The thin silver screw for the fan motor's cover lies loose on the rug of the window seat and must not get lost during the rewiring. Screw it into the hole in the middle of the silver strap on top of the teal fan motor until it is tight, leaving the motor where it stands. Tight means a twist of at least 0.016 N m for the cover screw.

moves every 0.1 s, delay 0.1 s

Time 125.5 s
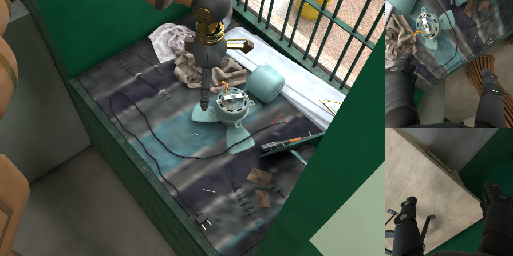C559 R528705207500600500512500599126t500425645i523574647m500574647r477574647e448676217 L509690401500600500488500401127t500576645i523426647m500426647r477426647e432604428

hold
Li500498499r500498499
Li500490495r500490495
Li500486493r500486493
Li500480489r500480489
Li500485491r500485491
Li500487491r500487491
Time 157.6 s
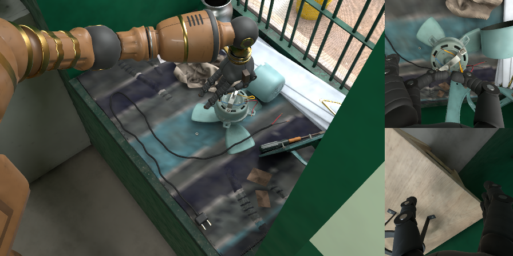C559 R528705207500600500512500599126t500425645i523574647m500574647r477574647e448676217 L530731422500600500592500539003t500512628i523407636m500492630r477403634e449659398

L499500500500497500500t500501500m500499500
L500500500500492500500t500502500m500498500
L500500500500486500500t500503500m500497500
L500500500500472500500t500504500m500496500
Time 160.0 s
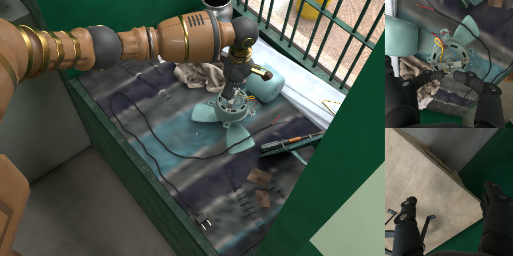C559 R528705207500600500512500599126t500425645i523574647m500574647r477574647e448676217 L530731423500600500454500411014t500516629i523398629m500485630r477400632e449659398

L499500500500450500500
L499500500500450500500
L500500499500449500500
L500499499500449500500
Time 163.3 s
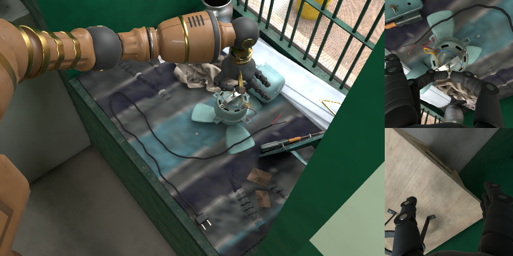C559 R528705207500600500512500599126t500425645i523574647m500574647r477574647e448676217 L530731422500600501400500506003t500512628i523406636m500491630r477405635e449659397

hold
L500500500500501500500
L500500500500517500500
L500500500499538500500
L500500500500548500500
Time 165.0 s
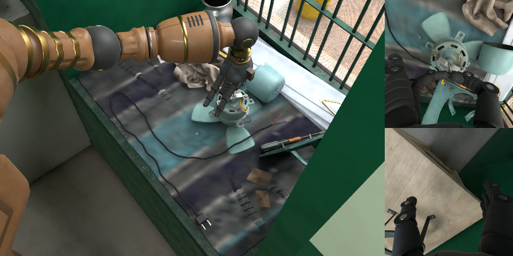C559 R528705207500600500512500599126t500425645i523574647m500574647r477574647e448676217 L530731422500600500578500562003t500512628i523408638m500491630r477407637e449659398

L499500500500510500500
hold
L500500500
Lt500499500i500496497
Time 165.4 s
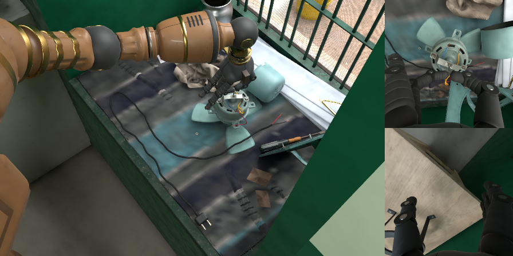C559 R528705207500600500512500599126t500425645i523574647m500574647r477574647e448676217 L530731422500600500592500539003t500512628i523408638m500491630r477407637e449659398

L500500500500498500500i500499499m500501499
L500500500500496500500t500501500i500499500m500499500
L500500500500493500500t500502500m500498500
L500500500500487500500t500504500i500499499m500497500
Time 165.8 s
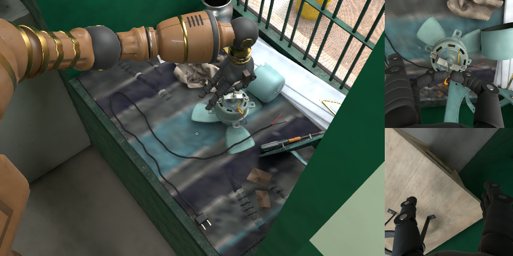C559 R528705207500600500512500599126t500425645i523574647m500574647r477574647e448676217 L530731422500600500591500542004t500512628i523409638m500491630r477407637e449659398

L500500500500472500500t500504500i500501500m500496500
L500500500500457500500i500502502
L500499500500450500500i500496497m500497500r500496497
L500499500500449500500i500492494r500493495
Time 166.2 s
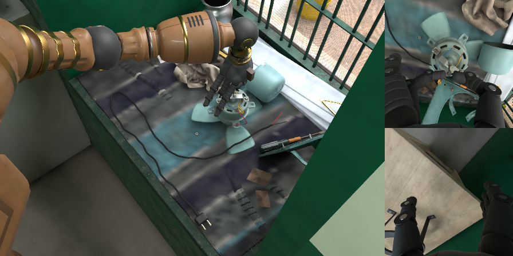C559 R528705207500600500512500599126t500425645i523574647m500574647r477574647e448676217 L530731422500600500566500575011t500515628i523409638m500487630r477407637e449659398

L500499500500450500500i500491493r500493494
L500500500500450500500t500501501i500493494r500495496
L501500500500449500500i500496496r500498498
L501499500500449500500i500497498r500496496
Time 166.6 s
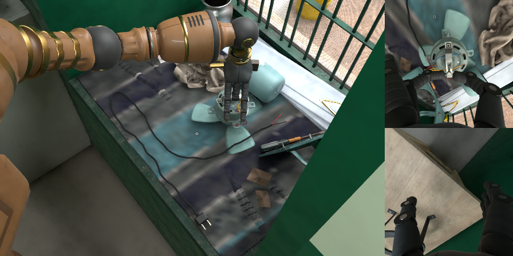C559 R528705207500600500512500599126t500425645i523574647m500574647r477574647e448676217 L530731422500600500495500600014t500516628i523400632m500485630r477401632e449659397

L500499500501449500500
L500500500501449500500
L500500500500450499500
L500499500500450499500
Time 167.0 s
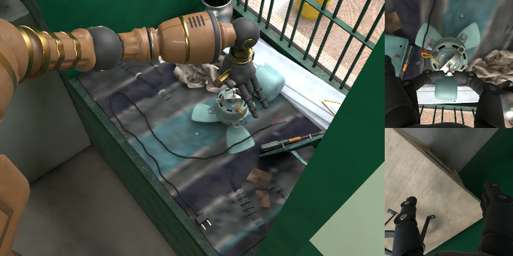C559 R528705207500600500512500599126t500425645i523574647m500574647r477574647e448676217 L531731422500600500420499560014t500517629i523398629m500485630r477401632e450659397

L499499501500449500500
L500500501500449500500
L500500501500449500500
L500500500500450500500
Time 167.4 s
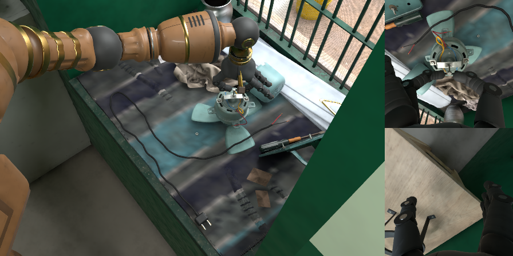C559 R528705207500600500512500599126t500425645i523574647m500574647r477574647e448676217 L531731422500600500400500497014t500517629i523398629m500485630r477401632e450659397

L499499500500450500500
L499499500500449499500
L499499500500449499500
L499500500500449500500
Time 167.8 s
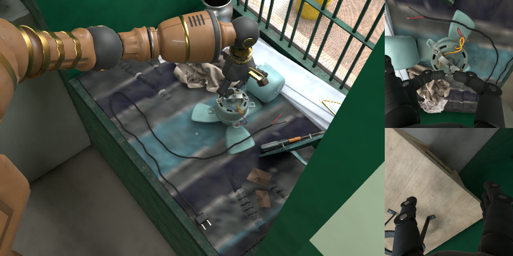C559 R528705207500600500512500599126t500425645i523574647m500574647r477574647e448676217 L531731422500600500431500428014t500517629i523398629m500485630r477401632e449659397

L499500500500449500500
L500500500500450500500
L500499500500450500500
L499499500500449500500
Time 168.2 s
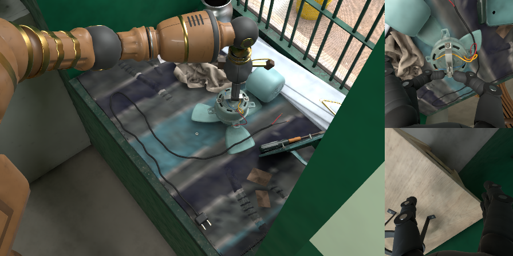C559 R528705207500600500512500599126t500425645i523574647m500574647r477574647e448676217 L530731422500600500501500400014t500517629i523398629m500485630r477401632e449659398

L499500500500449500500
L499500499500450500500
L499500499500463500500
L500499500500483500500
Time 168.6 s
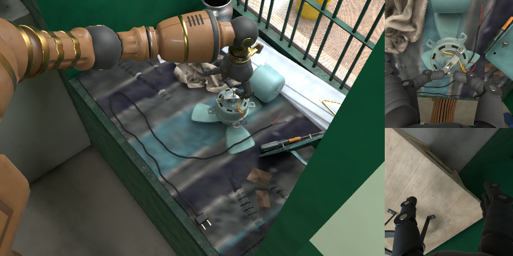C559 R528705207500600500512500599126t500425645i523574647m500574647r477574647e448676217 L530731422500600500571500429014t500517629i523398629m500485630r477401632e449659398

L500499500
hold
Lt500499500r500497497
Lt500495500m500504501
hold
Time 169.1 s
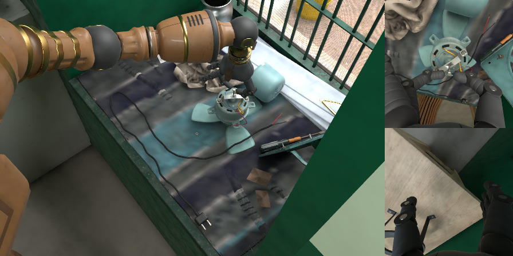C559 R528705207500600500512500599126t500425645i523574647m500574647r477574647e448676217 L530731422500600500580500440014t500516629i523398629m500485630r477401632e449659398

Lt500495500m500505500
Lt500496500m500505500r500496496
L500500500500502500500t500501500m500505500
L499500500500504500500t500500499m500503498
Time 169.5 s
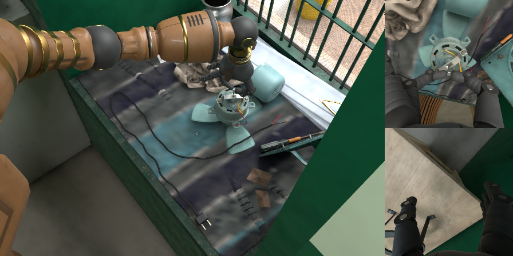C559 R528705207500600500512500599126t500425645i523574647m500574647r477574647e448676217 L530731422500600500580500440005t500512629i523398629m500490631r477402633e449659398

L499500500500517500500t500496497i500505504m500507495r500498499
L500500501500535500500t500492495i500506505m500511492r500502501
L501500501500546500500t500493496i500506505m500509495r500505504
L501500500500549500500t500496498i500506505m500506497r500506505
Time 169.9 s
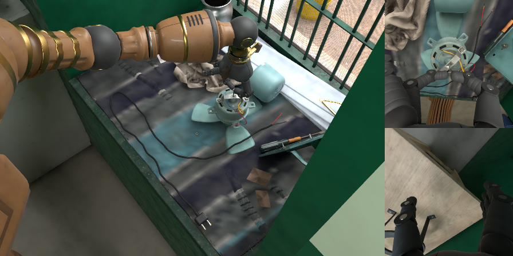C559 R528705207500600500512500599126t500425645i523574647m500574647r477574647e448676217 L530731422500600500560500420003t500512628i523401632m500492630r477402633e449659398

L500500500500550500500t500498499i500506505m500504498r500506504
L500500500500550500500r500500499
L500500500500550500500i500501501r500497498
L500500500500550500500i500497498
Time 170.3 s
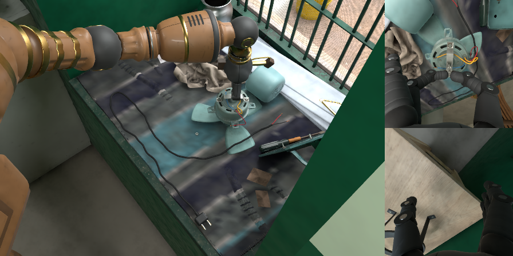C559 R528705207500600500512500599126t500425645i523574647m500574647r477574647e448676217 L530731422500600500489500401003t500512628i523407637m500492630r477410639e449659398

L500500500500550500500
L500500500500549500500i500497497r500496497
L500500500500549500500
L500500499500550500500
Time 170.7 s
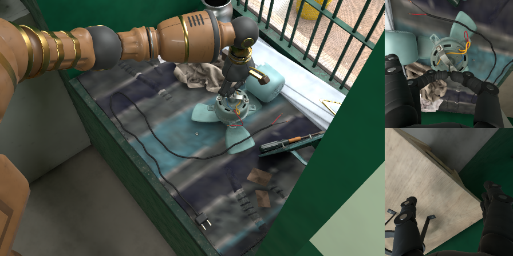C559 R528705207500600500512500599126t500425645i523574647m500574647r477574647e448676217 L530731422500600500418500443003t500512628i523406636m500492630r477405636e449659398

L500500499500550500500
L500500500500540500500
L500500500500520500500
hold
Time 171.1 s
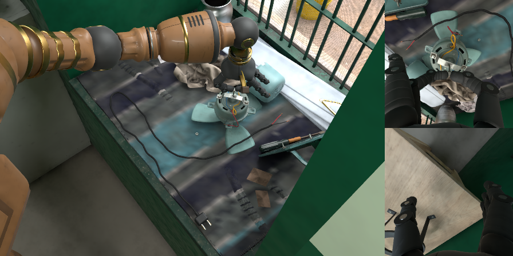C559 R528705207500600500512500599126t500425645i523574647m500574647r477574647e448676217 L530731422500600500400500500003t500512628i523408638m500492630r477403635e449659397

hold
L500500500500500500500
L500500500500503500500
L500500500500519500500
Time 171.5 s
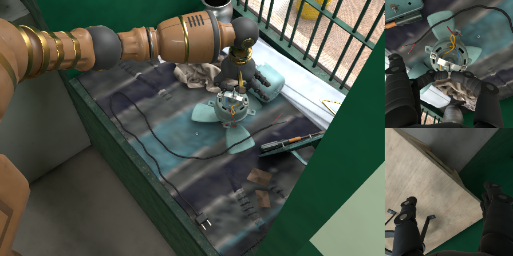C559 R528705207500600500512500599126t500425645i523574647m500574647r477574647e448676217 L530731422500600500400500505003t500512628i523408638m500492630r477403635e449659397

L500500500500539500500
L500500500500549500500
L499500500500551500500
L499500500500551500500
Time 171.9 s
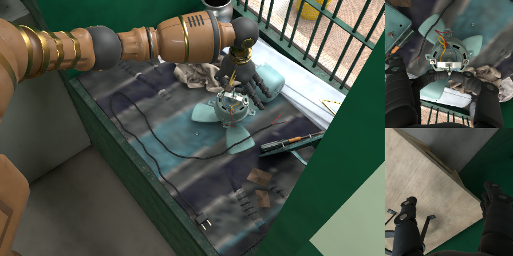C559 R528705207500600500512500599126t500425645i523574647m500574647r477574647e448676217 L530731422500600500420500560003t500512628i523408638m500492630r477403634e449659398

L499500500500551500500
L499500499500551501500
L499500500500551501500
L500500500500551500500
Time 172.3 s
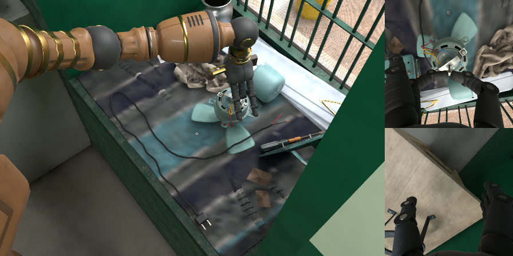C559 R528705207500600500512500599126t500425645i523574647m500574647r477574647e448676217 L530731422500600500485500599003t500512628i523408638m500492630r477403634e449659397

L500500500500551500500
L499500500500551500500
L499500500500551500500
L500500500500551500500
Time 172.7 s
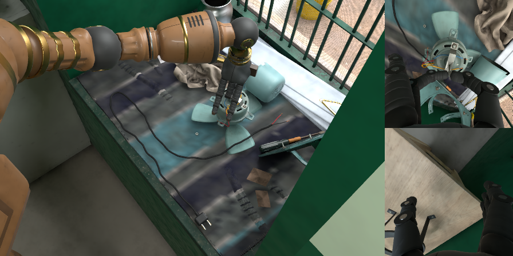C559 R528705207500600500512500599126t500425645i523574647m500574647r477574647e448676217 L530731422500600500559500581003t500512628i523408638m500492630r477403634e449659398

L500500500500546500500
L500500500500527500500
L500500500500509500500
hold
